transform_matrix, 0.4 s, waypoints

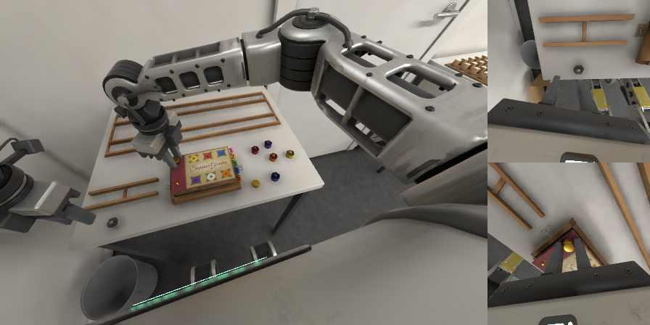R 416 83 847, 0 -1 -100, 88 -48 0, 22. L 304 280 864, 0 0 -100, -29 -96 0, 34. Base. Head -17 55. Camera 109 -21 1205, 55 -17 -82, -29 -96 0
right matrix: 0.479 0.878 -0.003 0.416 0.878 -0.479 -0.005 0.083 -0.006 0.000 -1.000 0.847; gripper: 0.022
left matrix: 0.958 -0.287 -0.002 0.304 -0.287 -0.958 0.003 0.280 -0.003 -0.002 -1.000 0.864; gripper: 0.034
base: 0.000 0.000 0.000
head: -0.297 0.960

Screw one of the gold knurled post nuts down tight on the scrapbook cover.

right matrix: 0.993 0.120 -0.003 0.416 0.120 -0.993 -0.005 0.083 -0.003 0.005 -1.000 0.847; gripper: 0.000
